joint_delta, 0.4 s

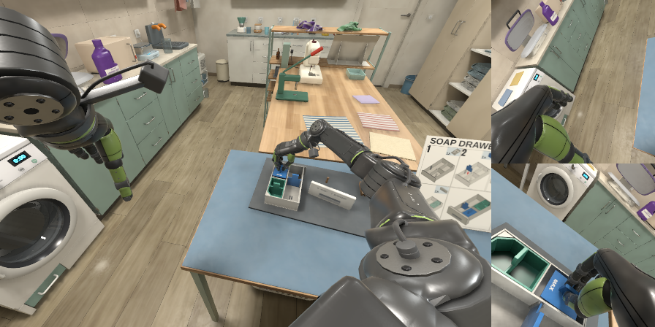R joints 44 60 -38 50 105 -66 -70, 523 -509 72, 6 4 -100, 75 66 7, 1, tips 16 36 124, 21 53 125, 4 52 125, -13 48 122, -28 50 109. L joints 114 18 -81 108 79 -98 88, 427 -7 386, 0 0 -100, -100 0 0, 96, tips 15 12 123, 21 -106 124, 4 -106 125, -13 -107 122, -28 -104 102. Torso joints 451. Base. Camera 93 -49 628, 63 -42 -66, -55 -83 0

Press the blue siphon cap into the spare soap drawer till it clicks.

R496500501501501503498499t499511497i499493497m500495498r500500500l500500500 L500500500501500500500500 B500500500
